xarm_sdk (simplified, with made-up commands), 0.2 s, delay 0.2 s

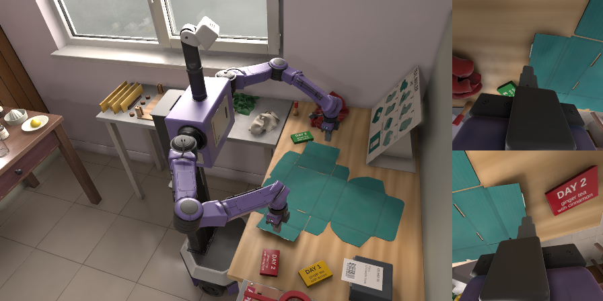R 429 -292 75, -1 -3 -100, -22 -97 3, 0. L 561 298 75, 0 3 -100, -22 -97 -3, 0. Base. Camera 611 -1069 1219, -31 68 -66, 94 32 -11
right.set_servo_cartesian([428.9, -291.6, 74.8, 178.4, 0.1, -12.9])
right.set_gripper_position(0)
left.set_servo_cartesian([561.2, 298.4, 74.6, -178.4, 0.2, -12.8])
left.set_gripper_position(0)
base.move(0.0, 0.0, 0.0)

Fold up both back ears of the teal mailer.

right.set_servo_cartesian([516.3, -265.1, 67.9, 175.5, -0.1, -12.8])
left.set_servo_cartesian([629.0, 238.2, 67.6, -175.8, 0.1, -12.8])
